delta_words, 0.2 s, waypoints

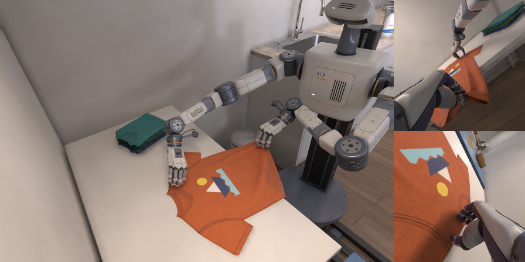R -148 771 712, -32 92 -20, 43 -4 -90, 41, tips 14 19 125, 21 75 125, 4 75 125, -12 75 122, -27 77 109. L 236 745 876, -33 93 -17, 82 37 44, 0, tips 16 -42 125, 22 -54 127, 6 -52 126, -12 -47 122, -28 -49 109. Base. Camera 1567, -5 59 80, 100 8 0

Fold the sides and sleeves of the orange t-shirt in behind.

R tipaway 0 open 1t500500500i500500500m500500500l500500500 L right 0t505459475i496527487m499512493r500500500l500500500
